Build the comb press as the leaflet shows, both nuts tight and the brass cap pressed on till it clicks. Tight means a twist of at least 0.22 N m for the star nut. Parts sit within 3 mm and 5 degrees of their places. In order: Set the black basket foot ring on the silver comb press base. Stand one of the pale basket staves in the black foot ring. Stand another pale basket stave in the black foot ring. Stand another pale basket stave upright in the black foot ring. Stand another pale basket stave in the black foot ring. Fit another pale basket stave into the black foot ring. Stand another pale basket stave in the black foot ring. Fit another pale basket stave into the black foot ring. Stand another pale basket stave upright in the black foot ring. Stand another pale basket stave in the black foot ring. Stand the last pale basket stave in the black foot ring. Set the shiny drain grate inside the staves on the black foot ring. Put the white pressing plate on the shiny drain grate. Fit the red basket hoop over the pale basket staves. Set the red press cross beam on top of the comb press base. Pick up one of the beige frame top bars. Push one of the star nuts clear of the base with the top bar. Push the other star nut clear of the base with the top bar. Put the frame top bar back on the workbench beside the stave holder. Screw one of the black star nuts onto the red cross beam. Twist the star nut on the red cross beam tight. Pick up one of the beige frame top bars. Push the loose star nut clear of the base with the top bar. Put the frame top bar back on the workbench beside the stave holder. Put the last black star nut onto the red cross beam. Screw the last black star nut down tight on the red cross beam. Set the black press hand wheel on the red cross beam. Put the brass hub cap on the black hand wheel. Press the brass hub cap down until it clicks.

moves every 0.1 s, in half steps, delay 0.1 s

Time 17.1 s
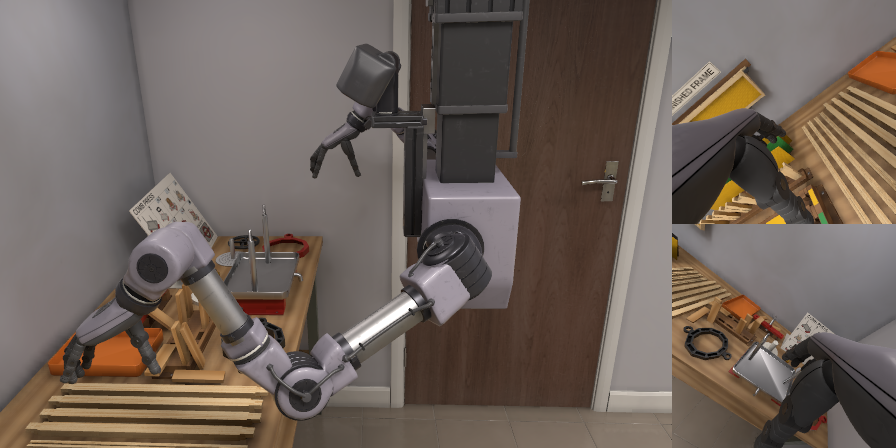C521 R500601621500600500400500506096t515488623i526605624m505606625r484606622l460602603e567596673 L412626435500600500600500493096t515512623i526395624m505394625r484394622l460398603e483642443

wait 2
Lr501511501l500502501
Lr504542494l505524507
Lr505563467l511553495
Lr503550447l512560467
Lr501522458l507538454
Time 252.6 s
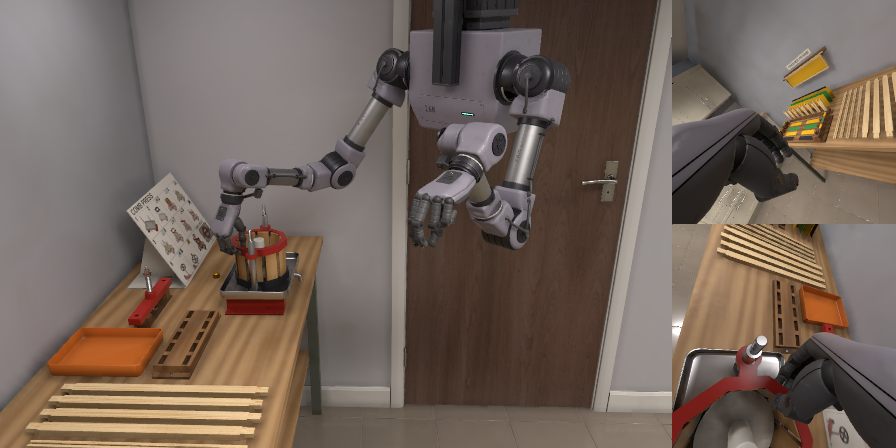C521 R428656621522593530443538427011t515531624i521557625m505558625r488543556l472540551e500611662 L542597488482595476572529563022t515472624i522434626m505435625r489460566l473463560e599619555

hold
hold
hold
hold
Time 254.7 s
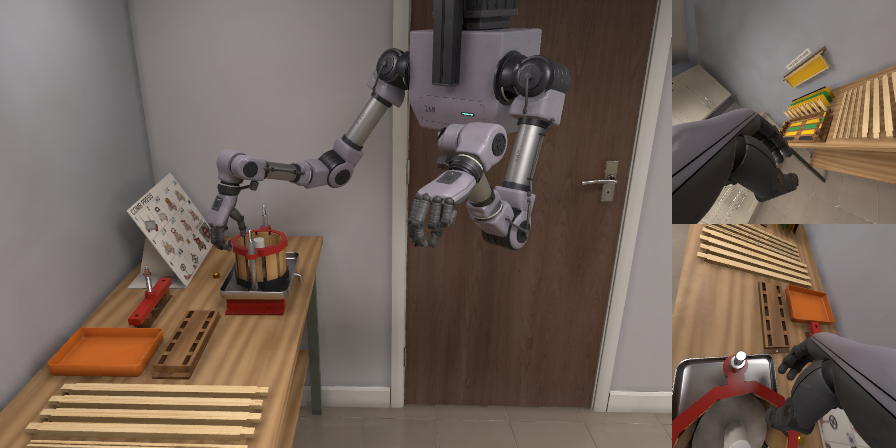C521 R424648621523593527432536436048t515515624i523578626m505578625r489540566l473538559e498610662 L542597488482595476572529563022t515472624i522434626m505435625r489460566l473463560e599619555

R462478497498542513500
R464478498498540513500
R467480497498538513500
R473484500497530510500
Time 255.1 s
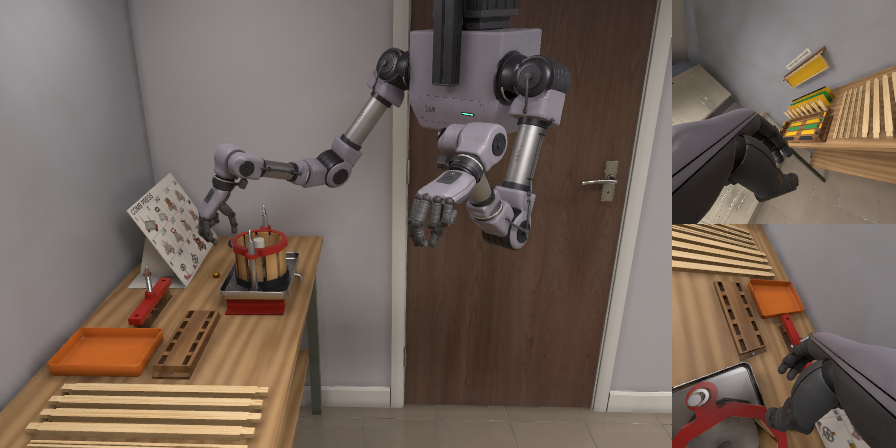C521 R417644620522596519414528458048t515515624i523578626m505578625r489540566l473538559e497609659 L542597488482595476572529563022t515472624i522434626m505435625r489460566l473463560e599619555

R482490501497520508500
hold
hold
hold
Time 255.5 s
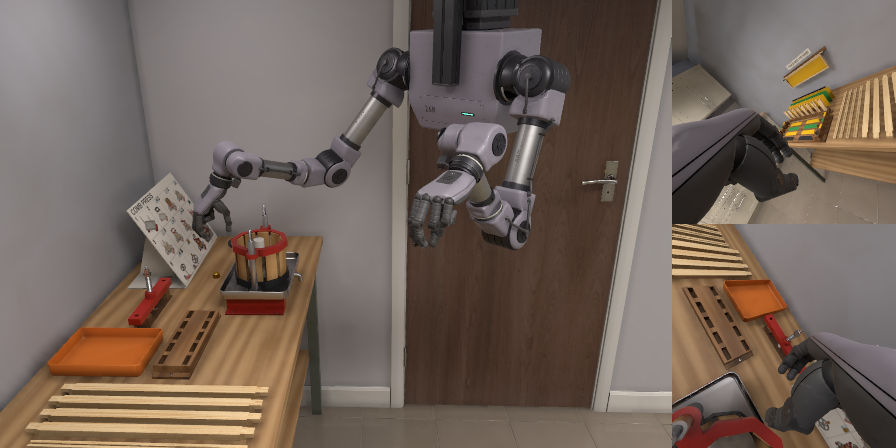C521 R413642620520597514408523469048t515515624i523578626m505578625r489540566l473538559e496608658 L542597488482595476572529563022t515472624i522434626m505435625r489460566l473463560e599619555

B503498500
B513493500
R498498499 B527486500
B540480501
R496496499 B548476501
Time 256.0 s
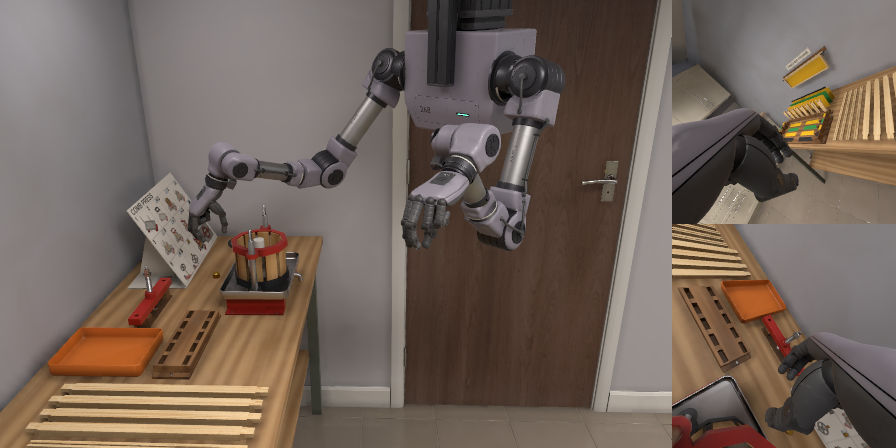C521 R410643620520597515408523468048t515515624i523578626m505578625r489540566l473538559e491608657 L539597487483596476573529563022t515472624i522434626m505435625r489460566l473463560e594619554

B552474501
B550474500
B543478500
B531484500
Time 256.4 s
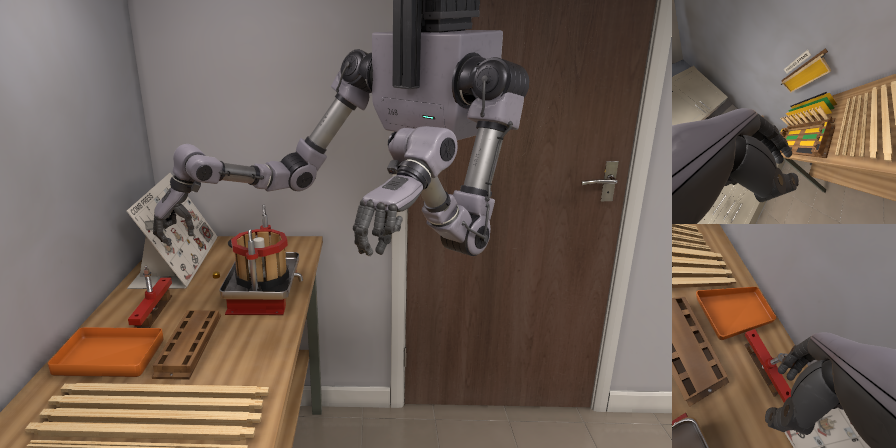C521 R385642613519597514408523468048t515515624i523578626m505578625r489540566l473538559e468608651 L514597480482595476572529563022t515472624i522434626m505435625r489460566l473463560e571619548

B517492500
hold
hold
hold
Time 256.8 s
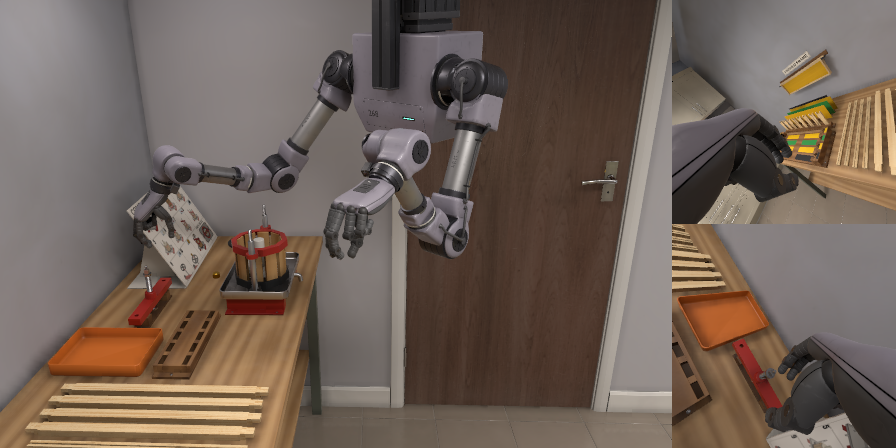C521 R375642610520597515408523468048t515515624i523578626m505578625r489540566l473538559e458608648 L504597478483596476572529563022t515472624i522434626m505435625r489460566l473463560e561619546

hold
hold
hold
R493508500499506504500
R484516498497516508500
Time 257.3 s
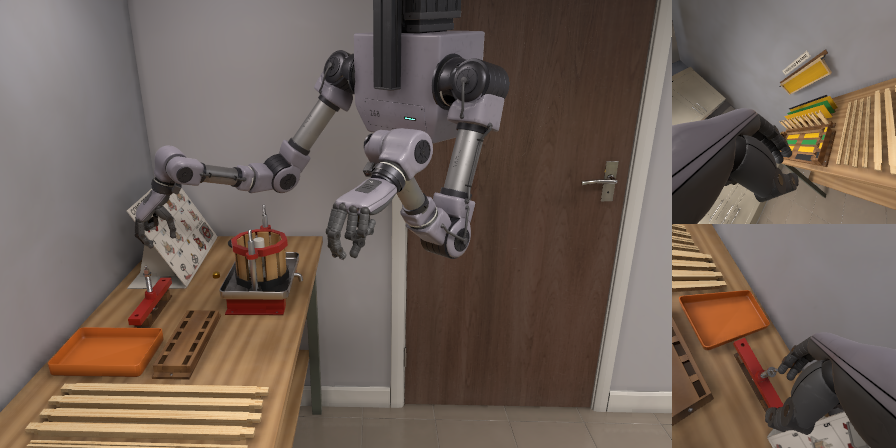C521 R376642610519597515408523468048t515515624i523578626m505578625r489540566l473538559e459608648 L505597478482595476572529563022t515472624i522434626m505435625r489460566l473463560e562619546

R474530495495526514500
R463540492493534520500
R459548491492540521500
R459544491489538522500
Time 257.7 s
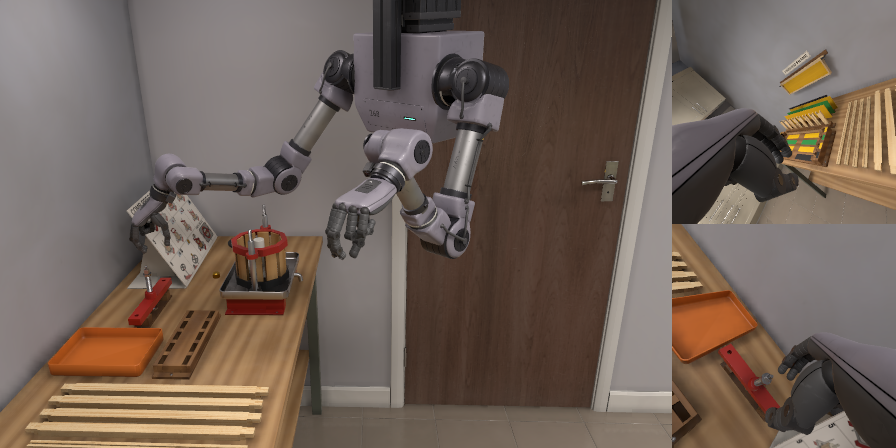C521 R370648609513599509402514483048t515515624i523578626m505578625r489540566l473538559e460609645 L504597478483595476572529563022t515472624i522434626m505435625r489460566l473463560e562619546

R468532493490528517500
R480522497493520512500
R490510497497510508500
hold
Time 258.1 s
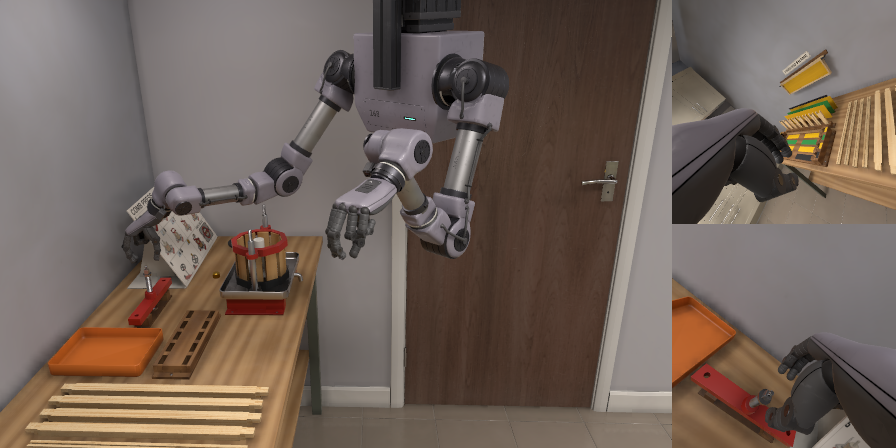C521 R363655608502600500400502505048t515515624i523578626m505578625r489540566l473538559e461609641 L504597478483595476572529563022t515472624i522434626m505435625r489460566l473463560e562619546

R500500500
hold
hold
hold
R500510500t500504500i500496500m500497500
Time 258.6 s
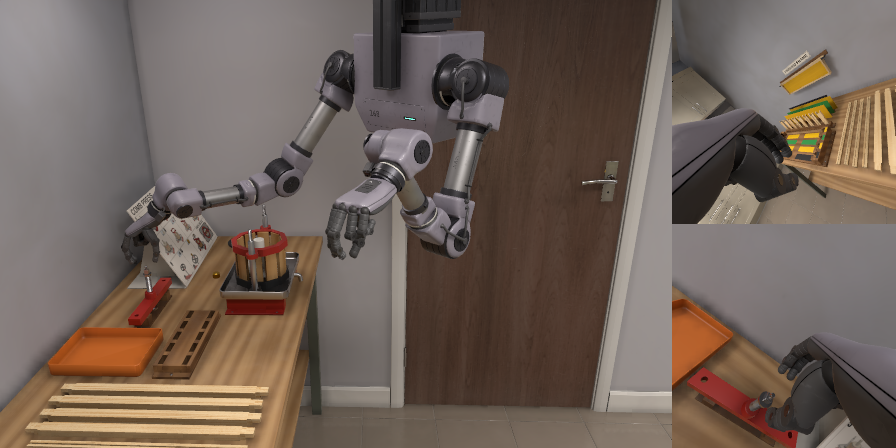C521 R363655608501600500400501506048t515515624i523578626m505578625r489540566l473538559e461609641 L504597478482595476572529563022t515472624i522434626m505435625r489460566l473463560e562619546

R500520500t500505500i499494500m500495500
R500532500t500505500m500495500
R500540500t500505500i499494500m500495500
R502544501500502500500t500504500i499494500m500495500
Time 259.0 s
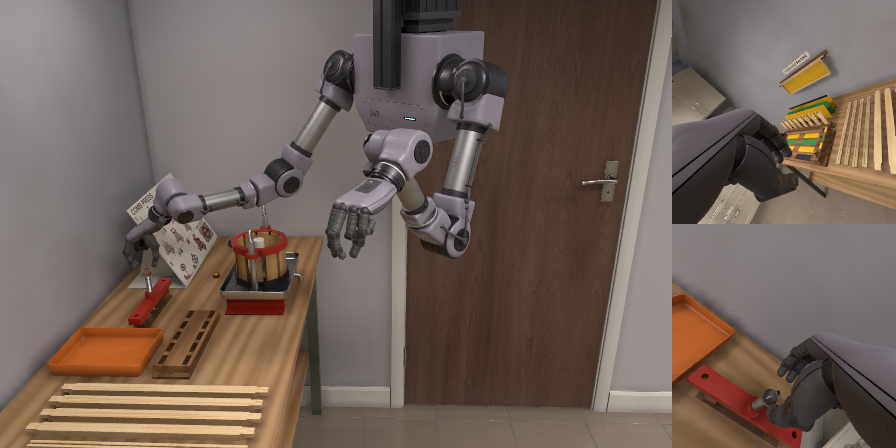C521 R363660608501600500400501506038t515520624i523573626m505573625r489540566l473538559e461609640 L504597478483595476572529563022t515472624i522434626m505435625r489460566l473463560e562619546

R502544501t500504500i499494500m500495500
R500536500t500504500i499493500m500495500
R501526498t500504500i499493500m500495500
R501512498t500505500i499493500m500495500
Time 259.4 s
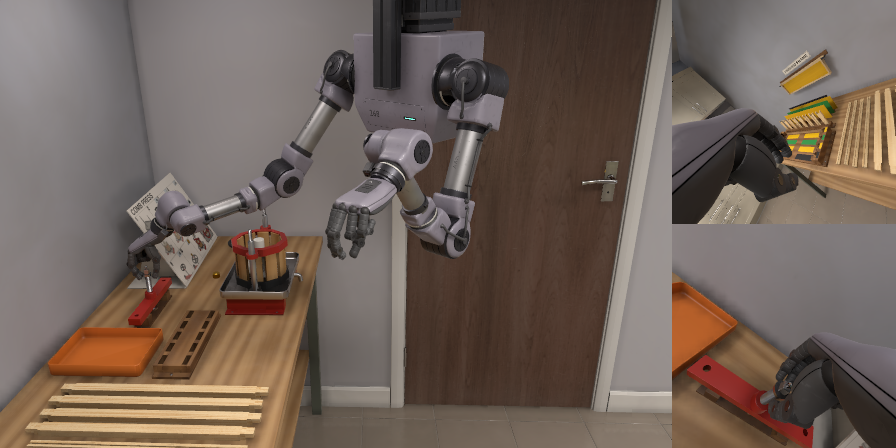C521 R363669608501600500400501507026t515525624i522565626m505567625r489540566l473538559e461609638 L504597478483595476572529563022t515472624i522434626m505435625r489460566l473463560e562619546

R500504500t500505500i499493499m500495500
Rt500505500i499493499m500495500
Rt500505500i499494500m500495500
Rt500505500i500499500m500495500
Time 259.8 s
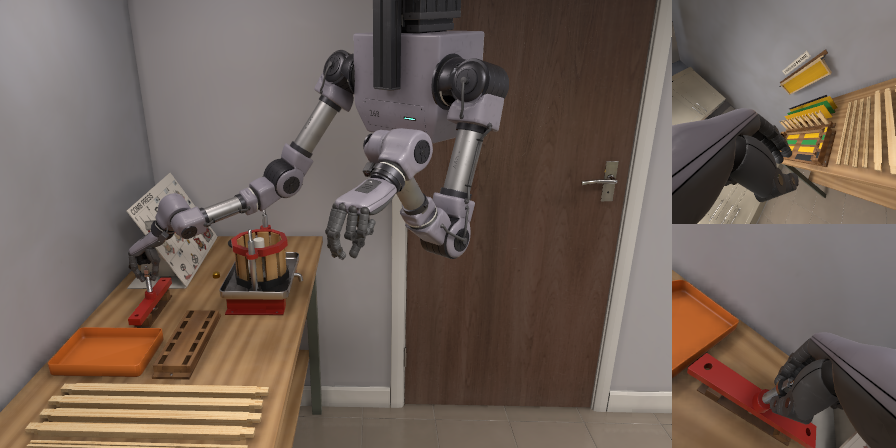C521 R363670608501600500400501507015t515530625i521558625m505561625r489540566l473538559e461609638 L504597478482595476572529563022t515472624i522434626m505435625r489460566l473463560e562619546

Rt500500499i500500499m500495500
Rt500500499m500495500
Rm500495500
Rt501506499i500497499m500498499
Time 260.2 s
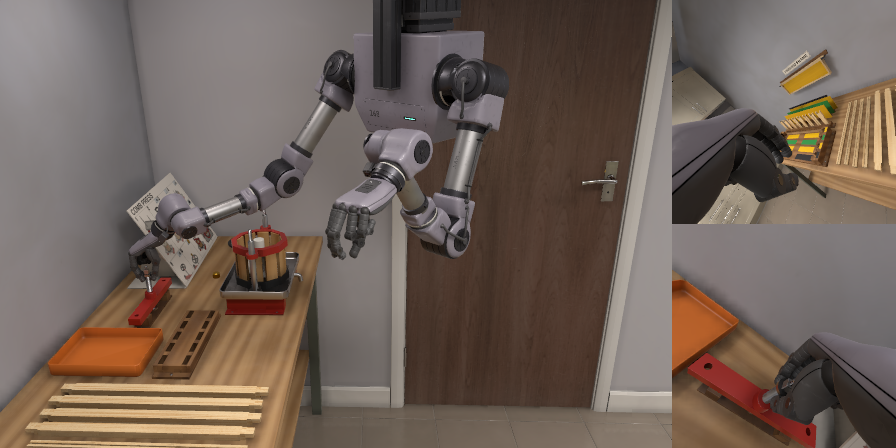C521 R363670608501600500400501507012t515530624i521558625m505555626r489540566l473538559e461609638 L504597478482595476572529563022t515472624i522434626m505435625r489460566l473463560e562619546

Rt502517495i499491497m500494496r500500498l500500498
Rt503526490i499487495m500490493r500500497
Rt502524491l500500497
Rt502520493m500493496r500500497
Rr500500497l500500498
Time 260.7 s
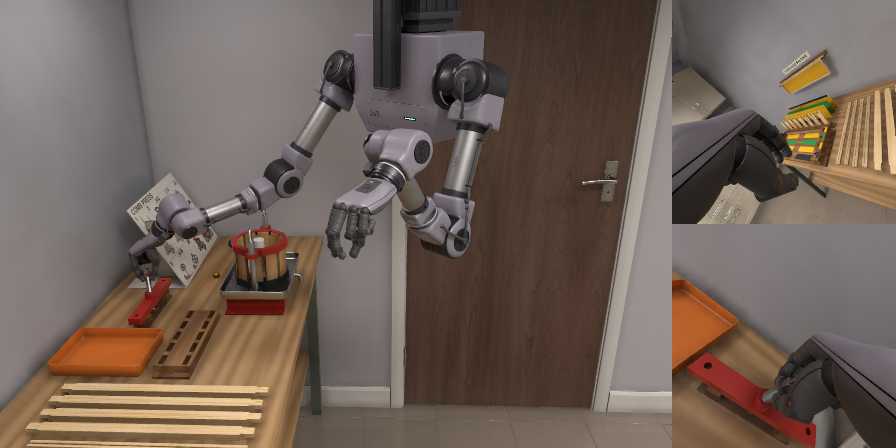C521 R363670608500600500400500507006t515534623i521557625m505552624r489540563l473538557e461609638 L504597478483596476572529563022t515472624i522434626m505435625r489460566l473463560e562619546

Rl500500498
Rt502520493r500501497l500500498
hold
R498496499t503521492i499486494m500493496r500501497l500501498
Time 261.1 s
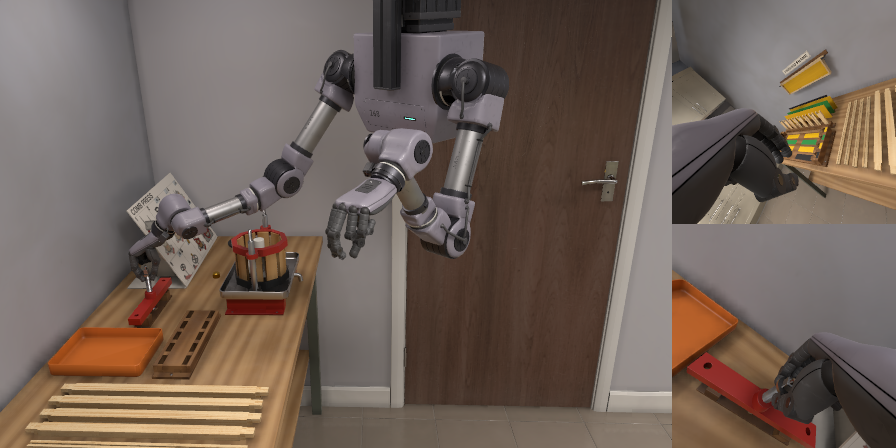C521 R363670608500600500400500507006t515534623i521557625m505552624r488541559l473538554e462609638 L504597478483596476572529563022t515472624i522434626m505435625r489460566l473463560e562619546

R498488499
R498474499t503522491m500492496r500501498l500501498
R499448502t503524490i499483493m500492496
R498424506t503527489i498481492m500491496r500501499l500501499
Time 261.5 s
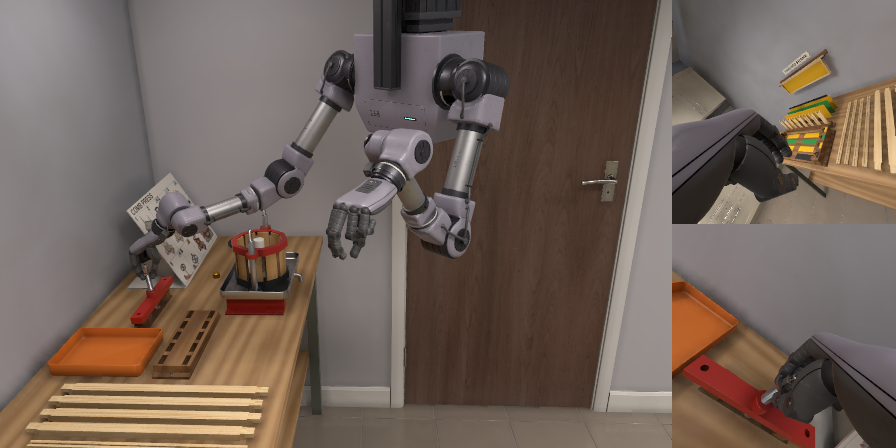C521 R363668608501600500400501507005t515535623i521558625m505551623r488542556l473539552e462609639 L505597478483596476572529563022t515472624i522434626m505435625r489460566l473463560e562619546

R504406515497502498500t503526489
R511390526497504498500m500492496l500501499
R512382534498504499500
R512386537498504499500
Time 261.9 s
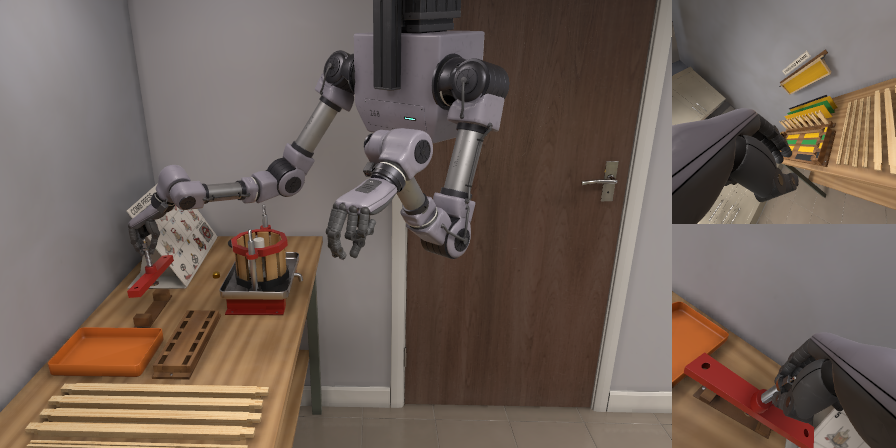C521 R365651611501600498400501508005t515535623i521559626m505551624r488543556l472540551e462610645 L505597478483596476572529563022t515472624i522434626m505435625r489460566l473463560e562619546

R514388538498506503500
R511396536500506507500
R510420527500504507500
R507444518
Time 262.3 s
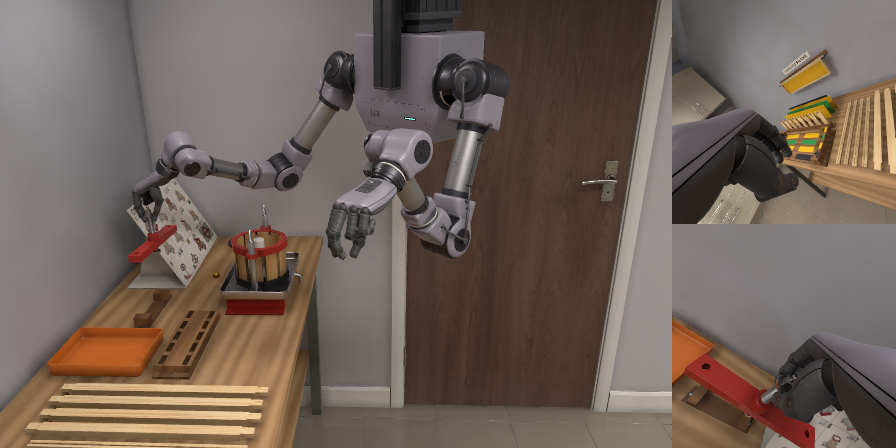C521 R368627619497600498401497512005t515535623i521559626m505551624r488543556l472540551e460609655 L505597478483596476572529563022t515472624i522434626m505435625r489460566l473463560e562619546

R504470508
R500484503502500501500
R499494502i498479491m500493496
hold
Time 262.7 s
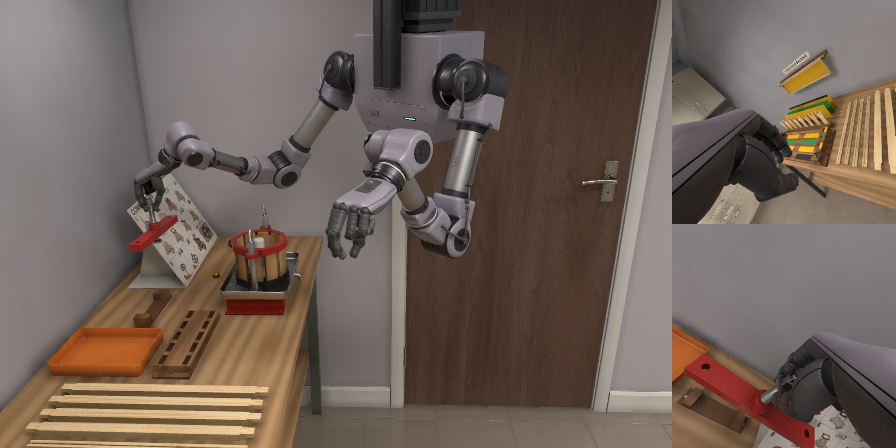C521 R369622621496600498401496513005t515535623i521559626m505551624r488543556l472540551e459608659 L505597478483596476572529563022t515472624i522434626m505435625r489460566l473463560e562619546

hold
hold
B497502500
B488507500
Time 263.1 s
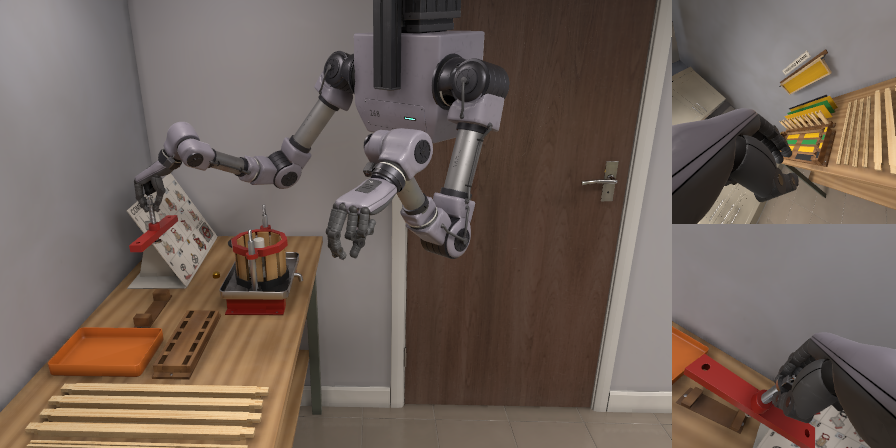C521 R369622621496600498401496513005t515535623i521559626m505551624r488543556l472540551e459608659 L505597478483596476572529563022t515472624i522434626m505435625r489460566l473463560e562619546

B476514500
B464521500
B455527500
R500496500 B449531500
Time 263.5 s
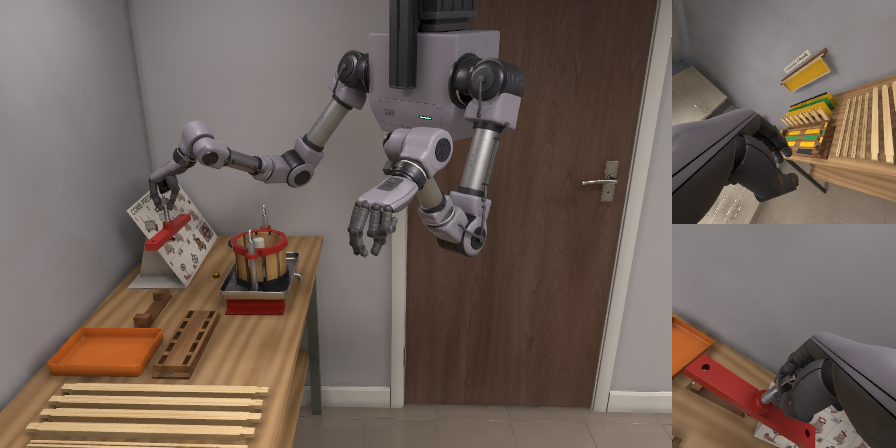C521 R381622623496600498401496513005t515535623i521559626m505551624r488543556l472540551e469608660 L517597480483596476572529563022t515472624i522434626m505435625r489460566l473463560e571619548

B446532500
Rm500494497 B448531499
B452529499
B460523500
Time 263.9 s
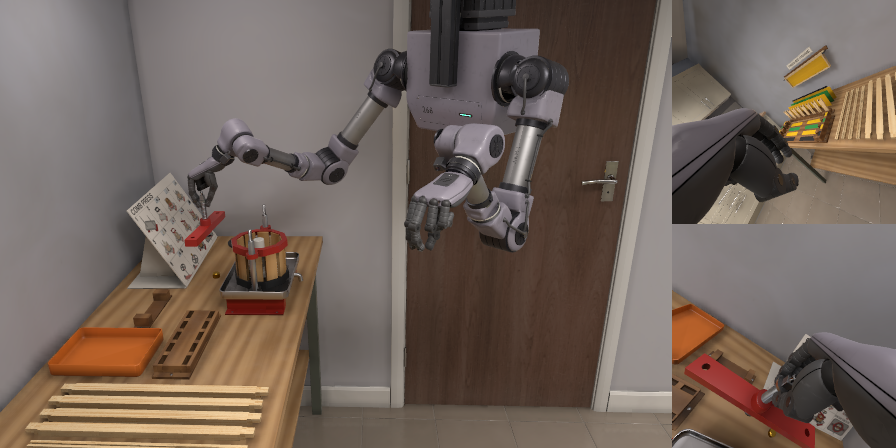C521 R404622627496600498401496513005t515535623i521559626m505551624r488543556l472540551e494608665 L540597484483596476572529563022t515472624i522434626m505435625r489460566l473463560e597619552

B470517500
B481511500
hold
hold
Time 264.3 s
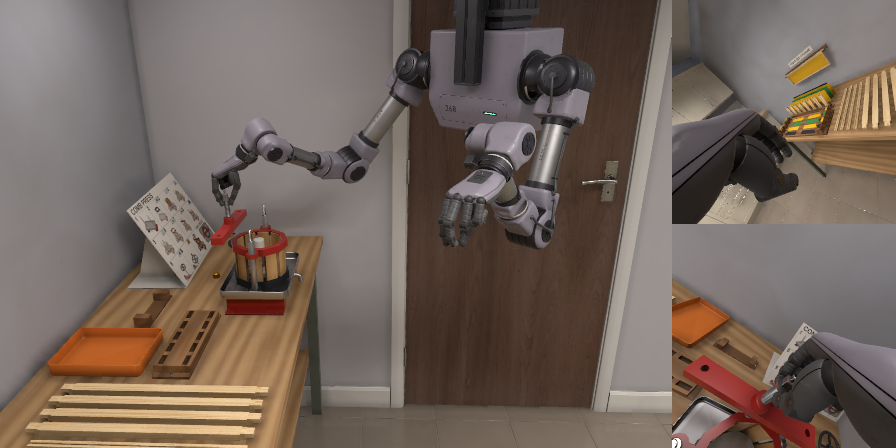C521 R421623631496600498401496513005t515535623i521559626m505551624r488543556l472540551e510608668 L556597488483596476572529563022t515472624i522434626m505435625r489460566l473463560e613619555

hold
hold
R500496500498500499500
hold
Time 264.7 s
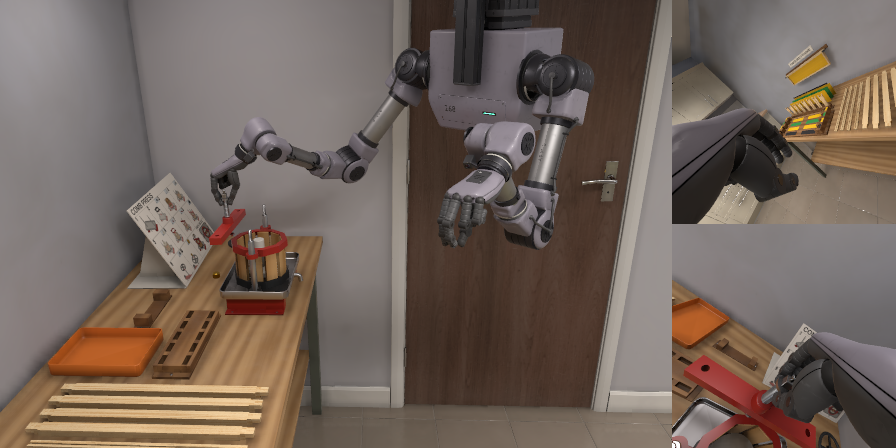C521 R420622630496600498401496513005t515535623i521559626m505551624r488543556l472540551e510608668 L555597487483596476572529563022t515472624i522434626m505435625r489460566l473463560e612619555

hold
R505484504i498478490m500495497
R514470508501498498500
R530454513502496497500
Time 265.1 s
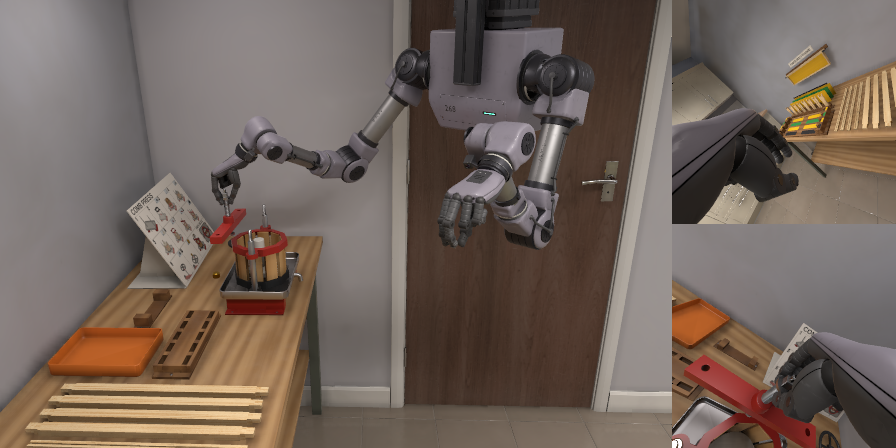C521 R421621631496600498401497513005t515535623i521559626m505551624r488543556l472540551e510608669 L555597487483596476572529563022t515472624i522434626m505435625r489460566l473463560e612619555

R544446518504496495500
R557452521504494498500
R565464517502494501500
R562490514500494503500
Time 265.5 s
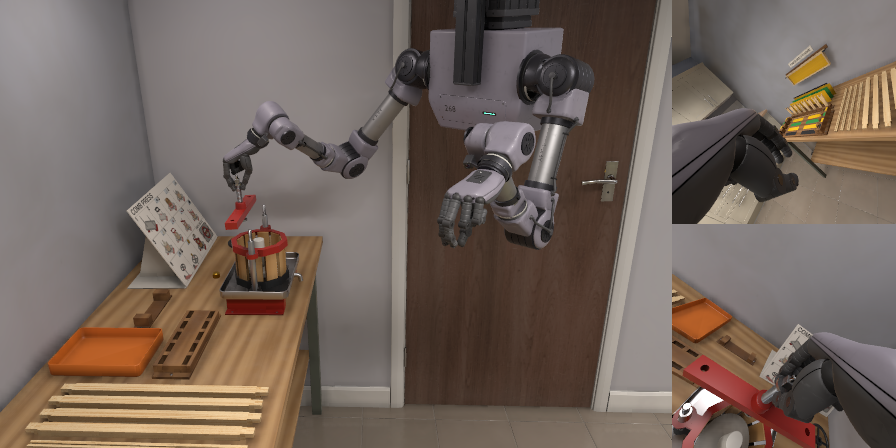C521 R431612634497600500400497509005t514535623i521558626m505551624r488543556l472540551e510607676 L555597487482596476572529563022t515472624i522434626m505435625r489460566l473463560e613619555

R552506511499494504500
R530514507
R510512503
R500504500500500500500
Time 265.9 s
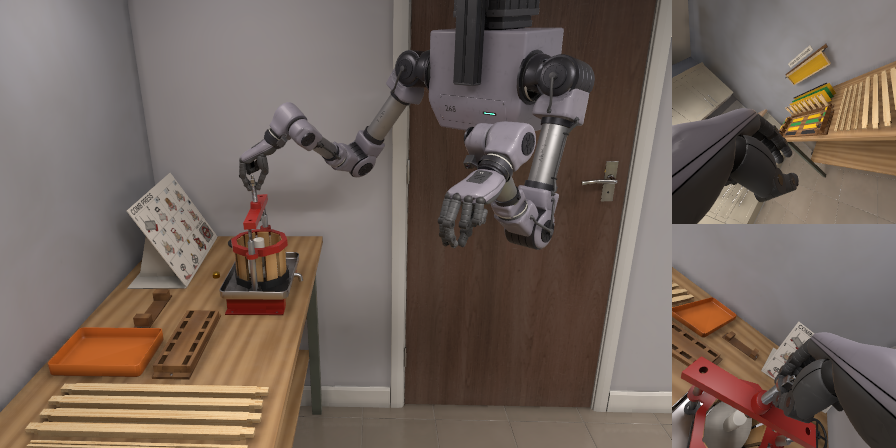C521 R440614636495600500400495506005t514535623i521558626m505551624r488543556l472540551e516609685 L555597487483596476572529563022t515472624i522434626m505435625r489460566l473463560e613619555

hold
hold
hold
hold
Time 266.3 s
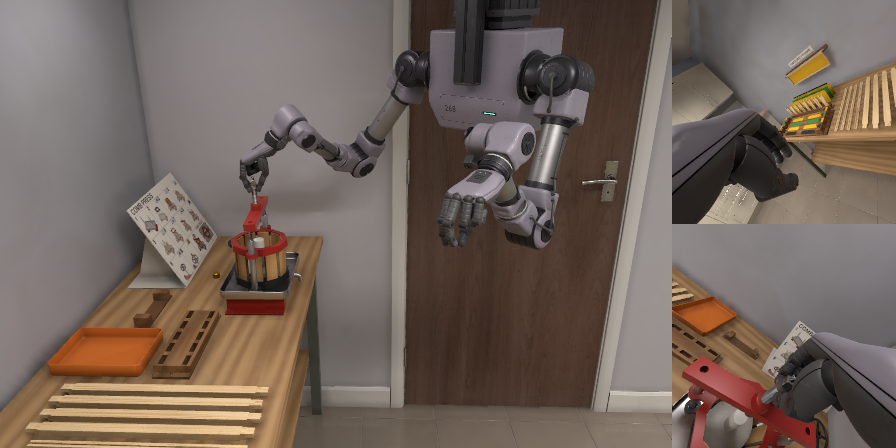C521 R440615636495600500400495506005t514535623i521558626m505551624r488543556l472540551e517609685 L555597487483596476572529563022t515472624i522434626m505435625r489460566l473463560e613619555

hold
R497494500
Ri498477489m500495498
hold
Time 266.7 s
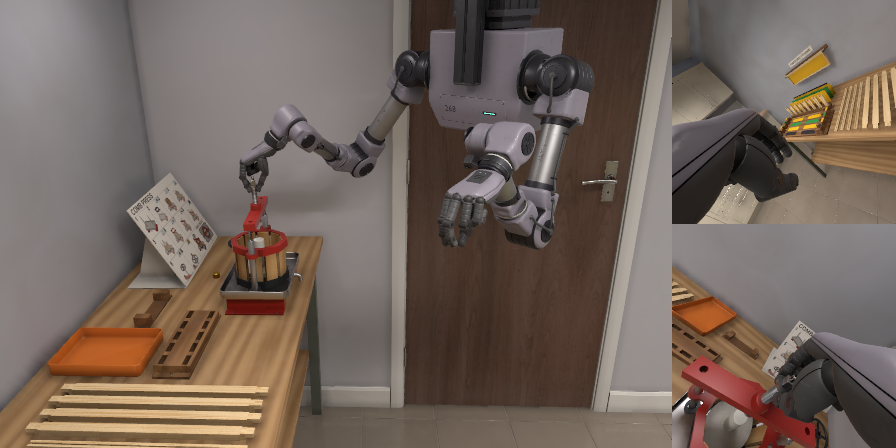C521 R440615636495600500400495506005t514535623i521558626m505551624r488543556l472540551e517609685 L555597487483596476572529563022t515472624i522434626m505435625r489460566l473463560e613619555

hold
R499494502500502500500
R500494503500506500500
R500498503500508500500
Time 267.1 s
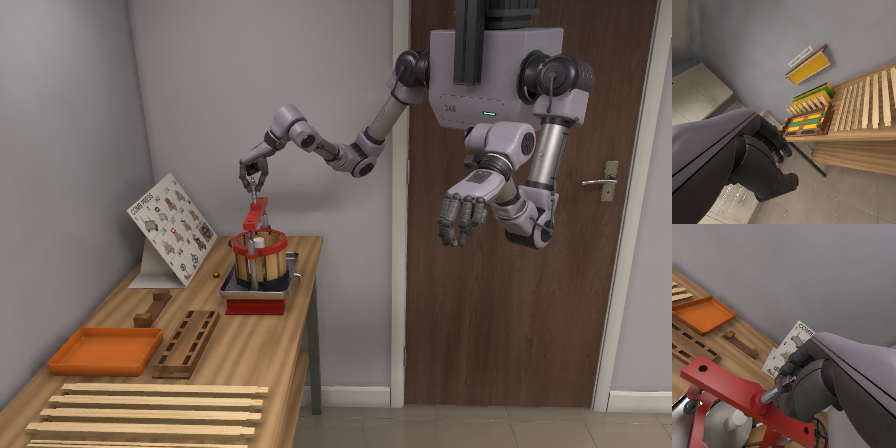C521 R440615637495600500400495507005t514535623i521558626m505551624r488543556l472540551e517609685 L555597487483596476572529563022t515472624i522434626m505435625r489460566l473463560e613619555

R499502502
R499506502
R499506502
R500508500
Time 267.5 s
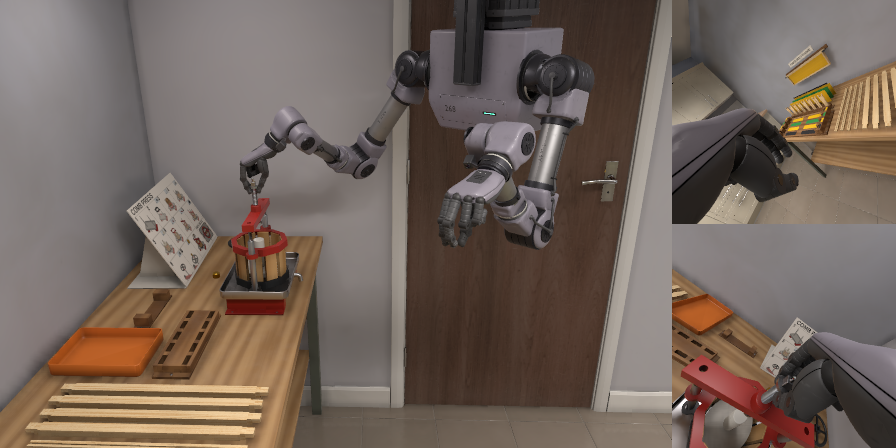C521 R440617637495600500401495510005t514535623i521558626m505551624r488543556l472540551e518610684 L555597487483596476572529563022t515472624i522434626m505435625r489460566l473463560e612619555

R498506499
R500506500t505525489m500496498
R500506500
R500506500
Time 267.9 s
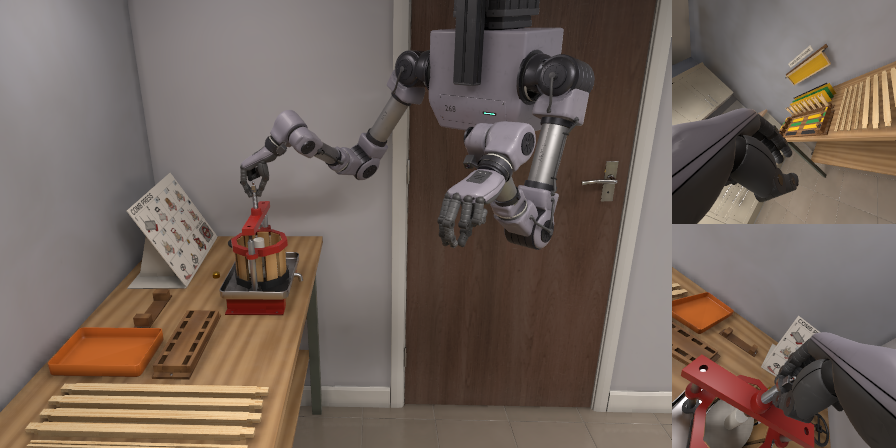C521 R440619637495600500401495510005t514535623i521558626m505551624r488543556l472540551e520611684 L555597487483596476572529563022t515472624i522434626m505435625r489460566l473463560e612619555

R498506499
R497506500
R497506500
R499506502
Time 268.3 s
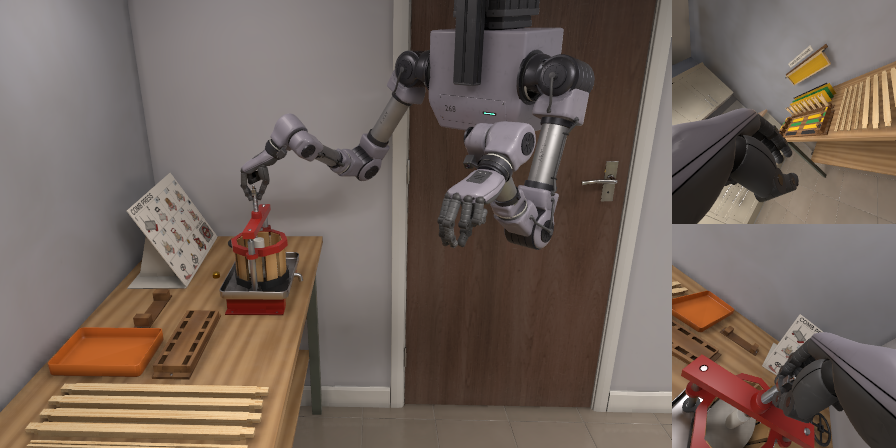C521 R440621637495600500401495510005t515535623i521558626m505551624r488543556l472540551e521612684 L555597487483596476572529563022t515472624i522434626m505435625r489460566l473463560e612619555

R500506500
R500506500
R498506499
hold
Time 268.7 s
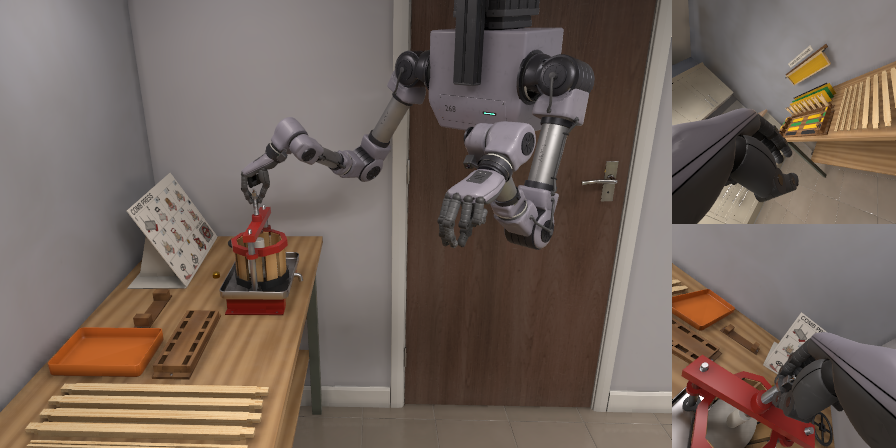C521 R440624637495600500401495510005t515535623i521558626m505551624r488543556l472540551e522612684 L555597487483596476572529563022t515472624i522434626m505435625r489460566l473463560e612619555

R500494500
R500494500
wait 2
Ri498476488m500497499
hold
R497500500t504522491i498481491
Rt502511497i499490497m500499500
R498498499t501500500i500501500m500501500
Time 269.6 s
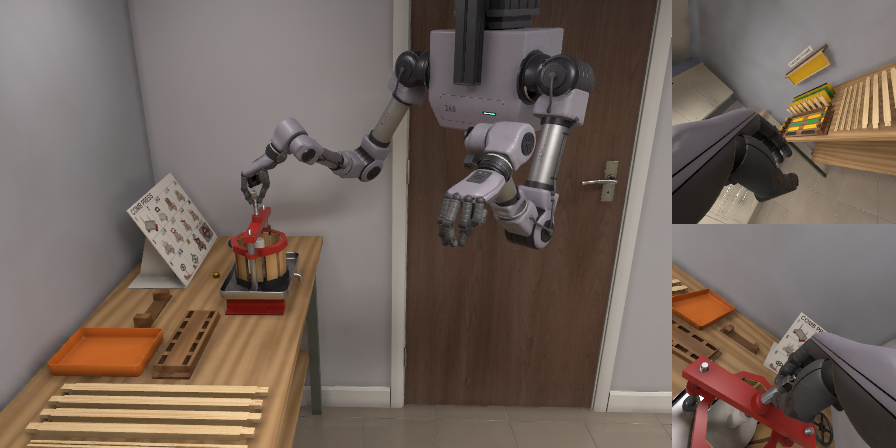C521 R440624637495600500401495510005t515535623i521558625m505551624r488543556l472540551e522612684 L555597487483596476572529563022t515472624i522434626m505435625r489460566l473463560e613619555

Rt500499500
R500498500m500501500
R500498500t500500499i500500499m500501500
Rt500499500i500502500m500503500
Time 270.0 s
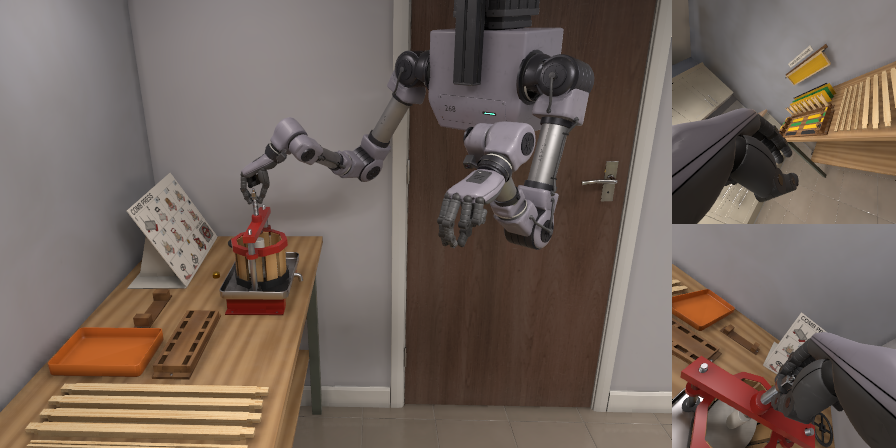C521 R440624637495600500401495510009t515533624i522560626m505552624r488543556l472540551e522612684 L555597487482596476572529563022t515472624i522434626m505435625r489460566l473463560e613619555

Rt500496500i501506500m500508500r500499502l500499501
Rt500491500i501508500m500515500r500499505l500499504
R500494500t501487500i501509500m500516501r500497506l500499505
R500484500t501486500i501510500m500514501r500498506l500500505
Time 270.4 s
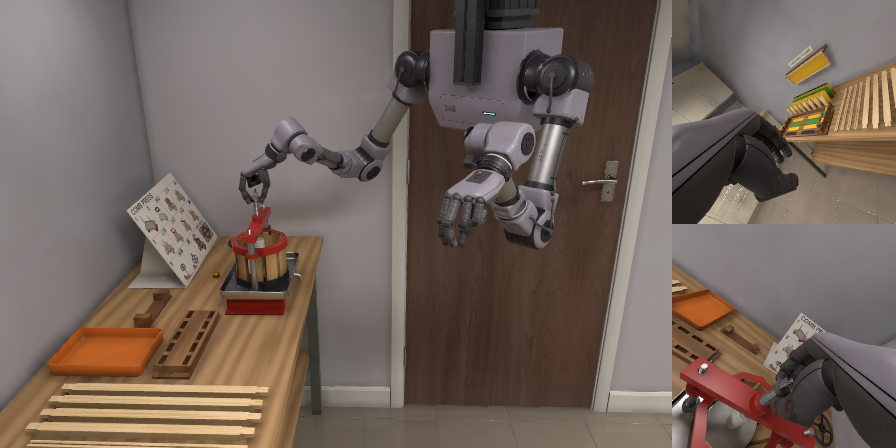C521 R440624637495600500401495510021t514527624i522565625m505560624r488542558l473539552e522612684 L555597487482596476572529563022t515472624i522434626m505435625r489460566l473463560e613619555

R499470502t500494501r500499505l500499505
R500458503502500501500t500500501m500504500
R503460512505506506500i500501500r500500502
R509476524508512513500t500502500
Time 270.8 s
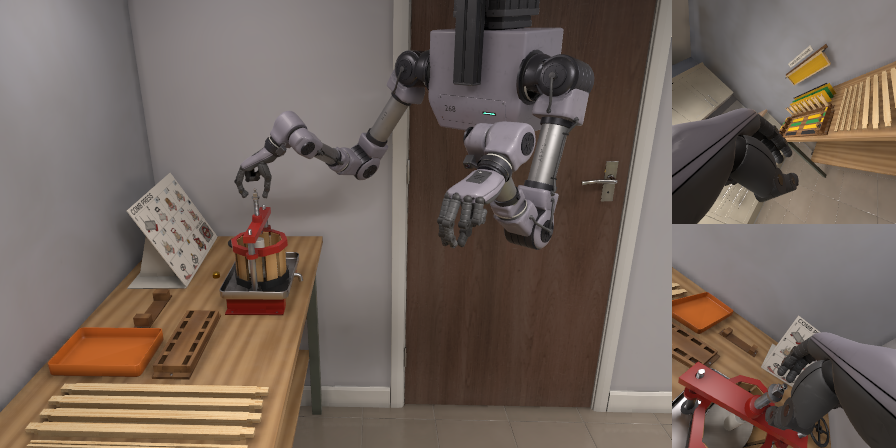C521 R440618637494600501401494510043t515517624i523575625m505574625r489540565l473538558e519611684 L555597487482595476572529563022t515472624i522434626m505435625r489460566l473463560e613619555

R523508535510518520500r500500501l500500501
R538540539512520527500
R555566537512518527500
R565580529512514524500
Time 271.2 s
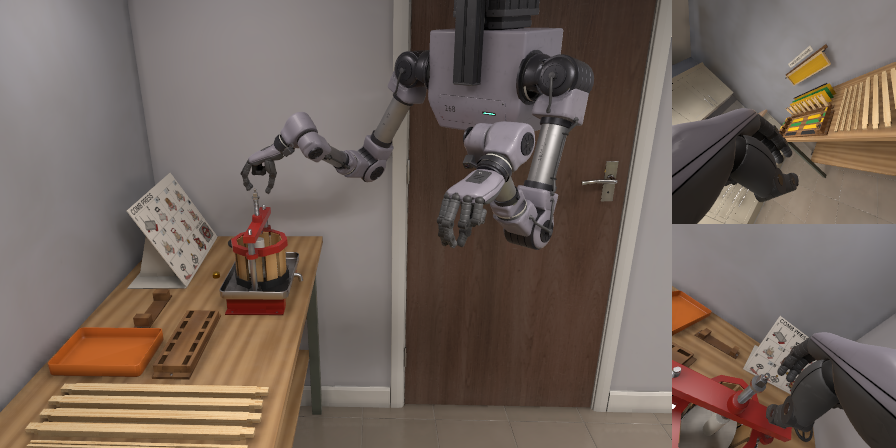C521 R442617643484598507403483519041t515519625i523575625m505575625r489540566l473538559e528614686 L555597487482595476572529563022t515472624i522434626m505435625r489460566l473463560e613619555

R569588522509510522500
R570592517507508518500
R567592518507506518500
R561592519506504519500
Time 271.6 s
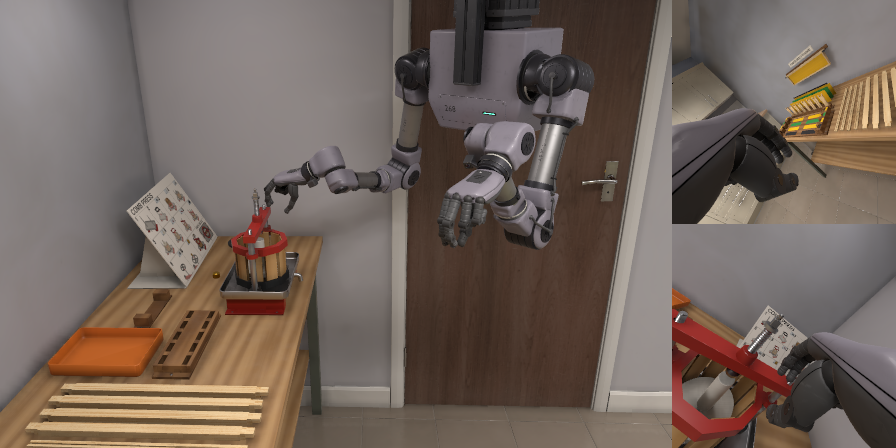C521 R457636649467593517411463526041t515519625i523575625m505575625r489540566l473538560e556620685 L555597487483596476572529563022t515472624i522434626m505435625r489460566l473463560e612619555

R562596517504502518500
R559596512504498518500
R558600509502494517500
R556598505501492516500
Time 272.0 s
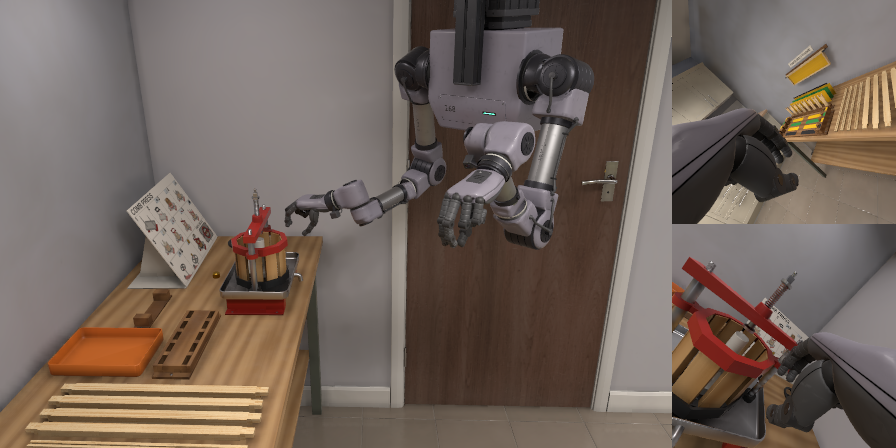C521 R468653652457588522416452527041t515519625i523575625m505575625r489540566l473538560e575619686 L555597487483596476572529563022t515472624i522434626m505435625r489460566l473463560e612619555

R558600503500490513500
R557600501500490513500
R555594504498490513500
R553592503496488512500
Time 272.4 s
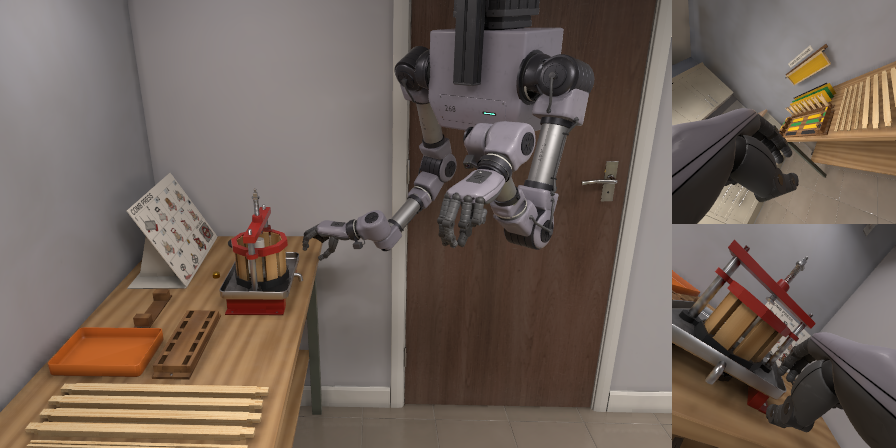C521 R482676653445581520421442520041t515519625i523575625m505575625r489540566l473538560e582617687 L555597487483596476572529563022t515472624i522434626m505435625r489460566l473463560e612619555

R546576502496488509500
R532550501495492506500
R517526500
R506508499497498500500
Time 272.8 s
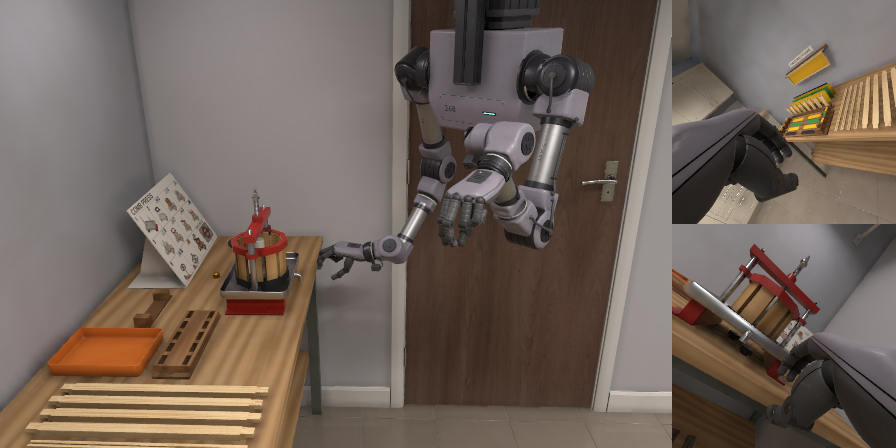C521 R491692653438577514425436515041t515519625i523575625m505575625r489540566l473538560e581617686 L555597487483595476572529563022t515472624i522434626m505435625r489460566l473463560e612619555

hold
R499500502
Rt500501500i500499500
R503494500496502499500t500504500i500496500m500496500
